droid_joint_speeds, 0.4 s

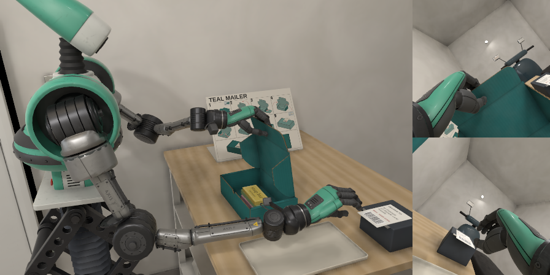R joints 16 11 9 79 -61 11 69, 661 -333 127, 87 -1 -50, 50 0 87, 18, tips 15 31 125, 21 63 125, 4 63 126, -12 64 122, -28 66 110. L joints 44 18 -59 109 -25 -65 64, 565 -48 261, 72 -13 -68, -67 9 -73, 0, tips 16 -41 123, 21 -56 124, 4 -52 125, -13 -51 122, -28 -54 109. Torso joints 317. Base. Camera 117 -972 624, 24 91 -35, 96 -28 -5

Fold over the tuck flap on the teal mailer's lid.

[0.01, 0.00, 0.00, -0.01, 0.00, 0.00, 0.00, 0.82, 0.000, 0.000, 0.000, 0.000, 0.000, 0.000, 0.000, 0.000, 0.000, 0.000, 0.000, 0.000, 0.000, 0.000, 0.000, -0.25, 0.07, -0.38, -0.44, -2.00, 0.16, 1.47, 1.00, 0.000, 0.000, 0.000, 0.000, 0.000, 0.000, -0.001, 0.002, -0.001, 0.000, 0.000, 0.000, 0.000, 0.000, 0.000, -0.001, 0.000, 0.000, 0.000]
